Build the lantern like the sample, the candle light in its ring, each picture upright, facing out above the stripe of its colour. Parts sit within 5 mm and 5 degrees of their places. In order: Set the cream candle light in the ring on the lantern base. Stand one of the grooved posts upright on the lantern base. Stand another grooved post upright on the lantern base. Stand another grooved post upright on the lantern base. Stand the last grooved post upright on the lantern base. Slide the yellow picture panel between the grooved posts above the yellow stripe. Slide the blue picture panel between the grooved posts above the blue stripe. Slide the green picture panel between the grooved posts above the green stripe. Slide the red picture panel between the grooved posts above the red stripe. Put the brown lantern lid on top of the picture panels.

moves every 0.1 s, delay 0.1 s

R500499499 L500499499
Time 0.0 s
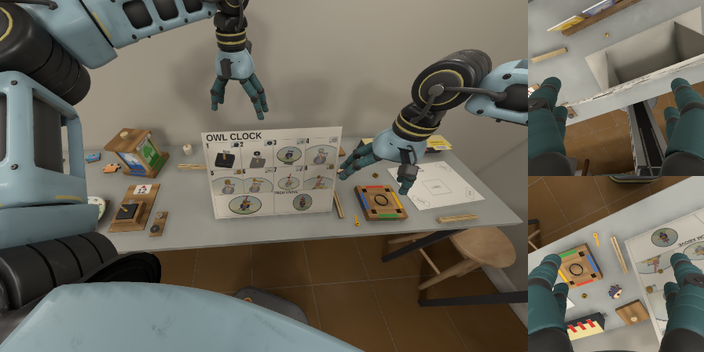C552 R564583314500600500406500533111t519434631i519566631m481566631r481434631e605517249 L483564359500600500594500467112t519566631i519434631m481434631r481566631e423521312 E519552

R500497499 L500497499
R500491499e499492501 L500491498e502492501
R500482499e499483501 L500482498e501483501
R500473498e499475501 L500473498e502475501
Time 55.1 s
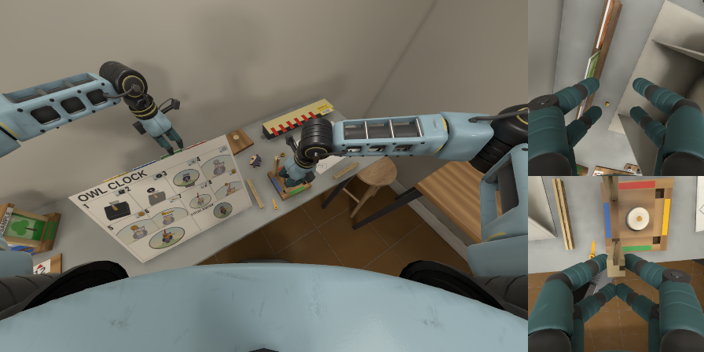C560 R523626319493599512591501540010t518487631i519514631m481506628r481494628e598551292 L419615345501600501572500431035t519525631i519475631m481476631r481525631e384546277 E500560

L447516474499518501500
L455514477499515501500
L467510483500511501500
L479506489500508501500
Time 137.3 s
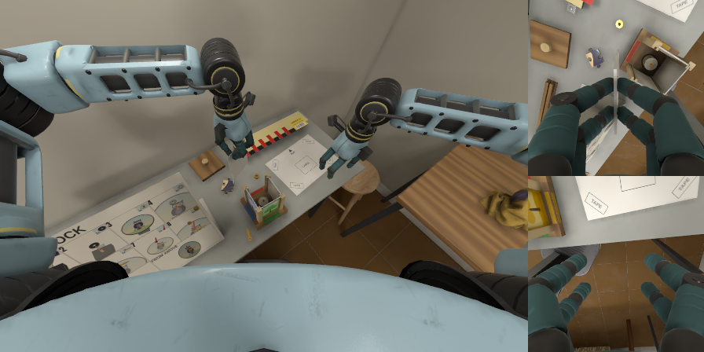C560 R554611322500600500587500548060t519462631i519538631m481538631r481462631e614544276 L482595325497600502583504444000t519506631i519493631m481493631r481507630e411534299 E500560

L527502487500528500500
L519511490500521500500
L511517493500513500500t500485493i500523486
L504517496500507499500
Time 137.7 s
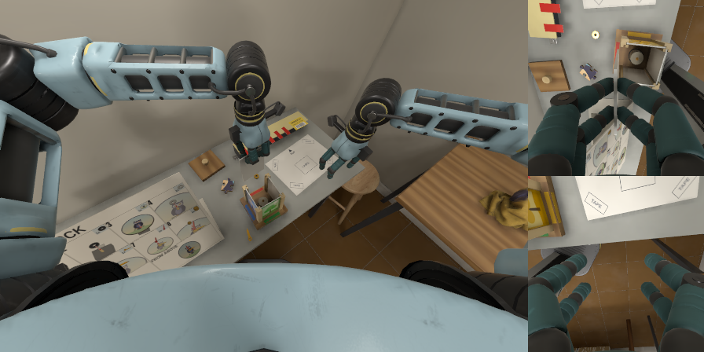C560 R554611322500600500587500548060t519462631i519538631m481538631r481462631e614544276 L492595321497600503557504418000t519506631i519493631m481493631r481507630e419535302 E500560

L501513498
L499507499
hold
L499500499
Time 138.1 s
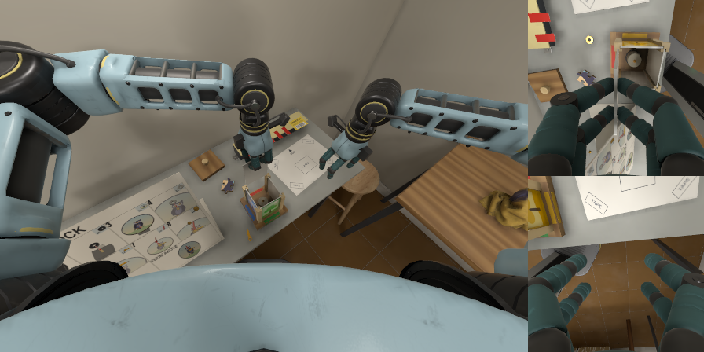C560 R554611322500600500587500548060t519462631i519538631m481538631r481462631e614544276 L493601320498600503552504415000t519506631i519493631m481493631r481507630e420537303 E500560

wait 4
L498500499
hold
hold
hold
L499500498
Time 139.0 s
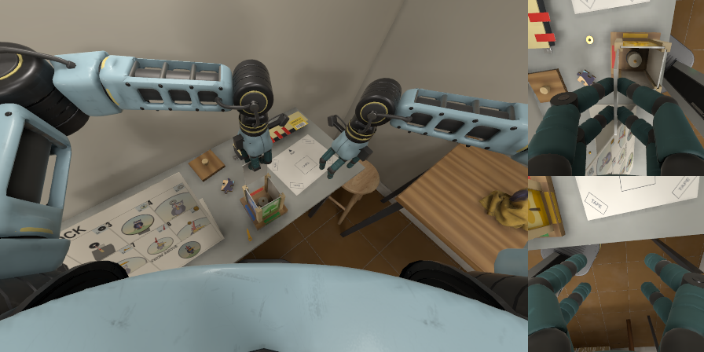C560 R554611322500600500587500548060t519462631i519538631m481538631r481462631e614544276 L493601320498600503552504415000t519506631i519493631m481493631r481507630e420537303 E500560

hold
L498501498500501500500
L498501498
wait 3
L500501499
hold
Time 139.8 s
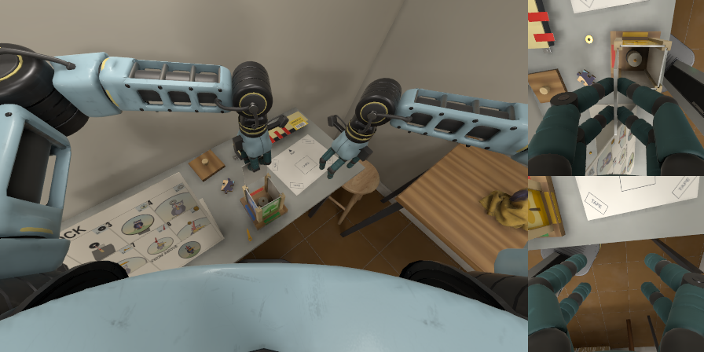C560 R554611322500600500587500548060t519462631i519538631m481538631r481462631e614544276 L493601319498600503551504414000t519506631i519493631m481493631r481507630e419537303 E500560

L500503499
L499504499
L499506499
L499507499
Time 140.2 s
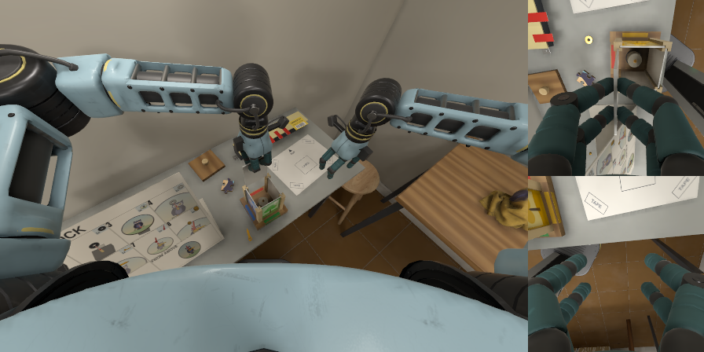C560 R554611322500600500587500548060t519462631i519538631m481538631r481462631e614544276 L493602320498600503551504414000t519506631i519493631m481493631r481507630e420538303 E500560

L499506499
L499505499
hold
hold
